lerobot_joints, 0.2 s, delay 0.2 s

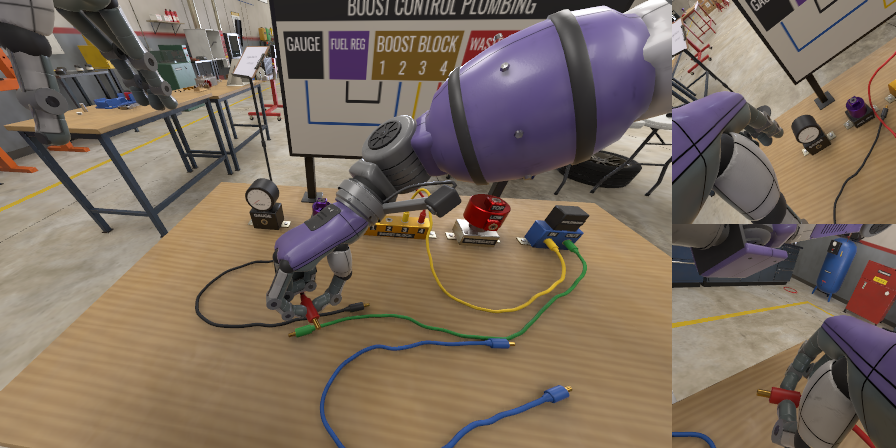R joints 158 17 -130 105 6 54 96, 334 58 971, -38 7 -92, -41 88 24, 1, tips 14 35 106, 19 56 108, 7 45 63, -10 44 56. L joints 161 64 -74 119 99 -105 56, 405 232 1180, 0 0 -100, -100 0 0, 96, tips 15 12 123, 21 -106 124, 4 -106 125, -13 -107 122. Torso joints 337. Base. Camera 196 8 1228, 77 8 -63, 10 -100 0
{"right_j1.pos": 158.0, "right_j2.pos": 16.9, "right_j3.pos": -130.5, "right_j4.pos": 105.0, "right_j5.pos": 6.2, "right_j6.pos": 54.2, "right_j7.pos": 95.9, "right_grip.pos": 1, "right_thumb_x.pos": 14.4, "right_thumb_y.pos": 34.6, "right_thumb_z.pos": 106.4, "right_index_x.pos": 19.1, "right_index_y.pos": 55.9, "right_index_z.pos": 107.9, "right_middle_x.pos": 6.6, "right_middle_y.pos": 44.9, "right_middle_z.pos": 62.7, "right_ring_x.pos": -10.0, "right_ring_y.pos": 43.5, "right_ring_z.pos": 55.8, "left_j1.pos": 160.5, "left_j2.pos": 64.3, "left_j3.pos": -73.8, "left_j4.pos": 119.2, "left_j5.pos": 98.8, "left_j6.pos": -104.6, "left_j7.pos": 56.0, "left_grip.pos": 100, "left_thumb_x.pos": 15.0, "left_thumb_y.pos": 12.0, "left_thumb_z.pos": 123.1, "left_index_x.pos": 21.1, "left_index_y.pos": -105.7, "left_index_z.pos": 124.2, "left_middle_x.pos": 4.0, "left_middle_y.pos": -106.2, "left_middle_z.pos": 125.3, "left_ring_x.pos": -12.5, "left_ring_y.pos": -106.9, "left_ring_z.pos": 121.5, "t1.pos": 337.2, "forward.pos": 0.0, "left.pos": 0.0, "turn_left.pos": 0.0}

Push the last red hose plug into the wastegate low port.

{"right_j1.pos": 151.8, "right_j2.pos": 20.8, "right_j3.pos": -117.9, "right_j4.pos": 98.5, "right_j5.pos": -14.5, "right_j6.pos": 78.4, "right_j7.pos": 94.1, "right_grip.pos": 0, "right_thumb_x.pos": 19.1, "right_thumb_y.pos": 57.4, "right_thumb_z.pos": 91.4, "right_index_x.pos": 23.4, "right_index_y.pos": 33.9, "right_index_z.pos": 91.0, "right_middle_x.pos": 6.6, "right_middle_y.pos": 44.7, "right_middle_z.pos": 62.5, "right_ring_x.pos": -10.0, "right_ring_y.pos": 43.5, "right_ring_z.pos": 55.8, "left_j1.pos": 160.4, "left_j2.pos": 64.4, "left_j3.pos": -73.9, "left_j4.pos": 119.3, "left_j5.pos": 98.7, "left_j6.pos": -104.5, "left_j7.pos": 56.0, "left_grip.pos": 100, "left_thumb_x.pos": 15.0, "left_thumb_y.pos": 12.0, "left_thumb_z.pos": 123.1, "left_index_x.pos": 21.1, "left_index_y.pos": -105.7, "left_index_z.pos": 124.2, "left_middle_x.pos": 4.0, "left_middle_y.pos": -106.2, "left_middle_z.pos": 125.3, "left_ring_x.pos": -12.5, "left_ring_y.pos": -106.9, "left_ring_z.pos": 121.5, "t1.pos": 337.9, "forward.pos": 0.0, "left.pos": 0.0, "turn_left.pos": 0.0}
